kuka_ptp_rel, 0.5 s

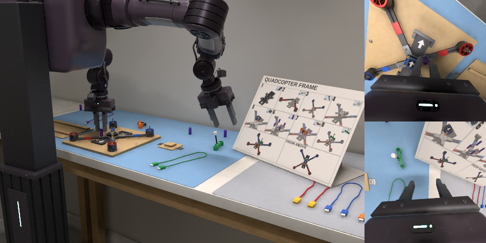R joints 100 105 -124 127 -58 -35 -77, 338 -452 132, 29 -25 -92, -4 -97 25, 57. L joints 97 9 -134 117 -48 -12 -154, 297 54 54, 0 0 -100, -25 97 0, 19. Torso joints 870. Base. Camera -895 -925 494, 86 44 -26, 46 -89 -1

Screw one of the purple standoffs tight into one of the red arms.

R: PTP_REL {A1 -0.01, A2 0.08, A3 0.00, A4 -0.03, A5 0.07, A6 0.03, A7 -0.13}
L: PTP_REL {A1 -8.43, A2 6.77, A3 8.95, A4 -1.17, A5 -9.97, A6 -4.59, A7 58.21}
